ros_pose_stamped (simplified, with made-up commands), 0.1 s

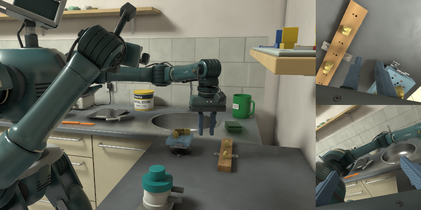R 387 -60 365, -32 95 -7, 93 29 -23, 110. L 552 194 102, -1 0 -100, -92 -40 1, 25. Base. Camera 722 -662 384, -36 91 -22, 93 37 -1
right_pose: {position: {x: 0.3869, y: -0.0599, z: 0.3652}, orientation: {x: -0.493, y: -0.541, z: -0.332, w: 0.596}}
right_gripper: {position: 0.1100}
left_pose: {position: {x: 0.5518, y: 0.1939, z: 0.1020}, orientation: {x: 0.836, y: -0.548, z: -0.004, w: 0.004}}
left_gripper: {position: 0.0250}
base: {forward: 0.0000, left: 0.0000, turn_left: 0.000}

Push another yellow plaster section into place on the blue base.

right_pose: {position: {x: 0.3869, y: -0.0600, z: 0.3652}, orientation: {x: -0.492, y: -0.541, z: -0.332, w: 0.596}}
left_pose: {position: {x: 0.5989, y: 0.1828, z: 0.0940}, orientation: {x: 0.775, y: -0.632, z: 0.002, w: 0.003}}
base: {forward: 0.0000, left: -0.0002, turn_left: 0.000}
